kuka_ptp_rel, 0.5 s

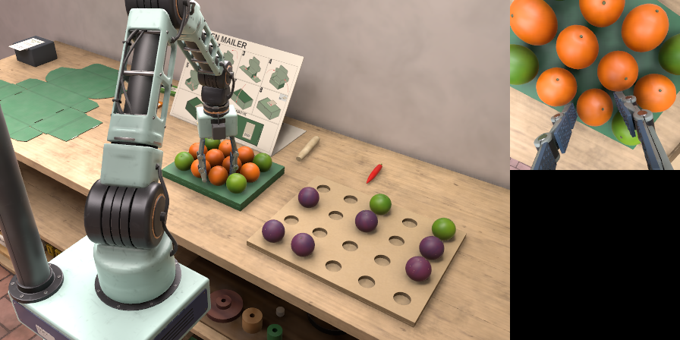R joints -26 37 -6 102 6 42 -28, 493 183 56, -1 0 -100, 70 -71 -1, 62. Torso joints 354. Base. Camera -401 -537 842, 69 46 -56, 56 -83 0

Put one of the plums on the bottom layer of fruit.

PTP_REL {A1 0.10, A2 -3.36, A3 -0.33, A4 0.11, A5 -0.44, A6 3.25, A7 0.46}
